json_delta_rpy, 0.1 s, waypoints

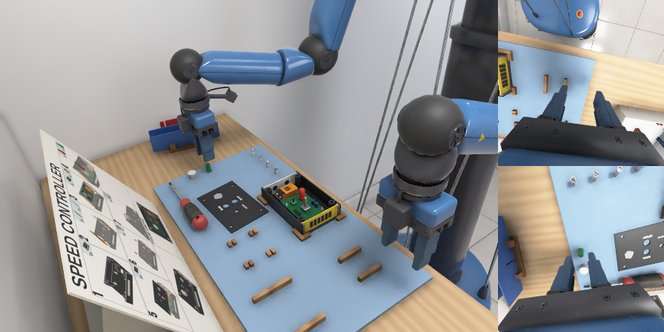R 502 -296 66, 0 1 -100, 0 100 1, 28. L 389 214 95, 0 0 -100, 0 100 0, 50. Camera 774 460 566, -37 -73 -57, -85 52 -10

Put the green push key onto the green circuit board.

{"right": {"position": {"x": 0.2, "y": -0.2, "z": -7.2}, "rotation": {"roll": -0.3, "pitch": -0.1, "yaw": -0.7}}, "left": {"position": {"x": 0.0, "y": -0.5, "z": 0.3}, "rotation": {"roll": -0.2, "pitch": -0.2, "yaw": -0.9}}}
